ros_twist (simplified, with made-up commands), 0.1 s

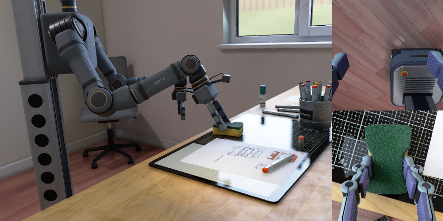R 597 -410 791, 44 -25 -86, -50 -87 0, 44. L 531 217 650, 0 0 -100, 0 -100 0, 106. Camera 327 -1429 1109, 7 97 -24, 99 -9 -6

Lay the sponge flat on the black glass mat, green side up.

right_twist: {linear: {x: 0.064, y: 0.064, z: -0.004}, angular: {x: 0.00, y: 0.00, z: 0.00}}
right_gripper: {position: 0.042}
left_twist: {linear: {x: -0.002, y: -0.004, z: 0.002}, angular: {x: 0.00, y: 0.00, z: 0.00}}
left_gripper: {position: 0.106}
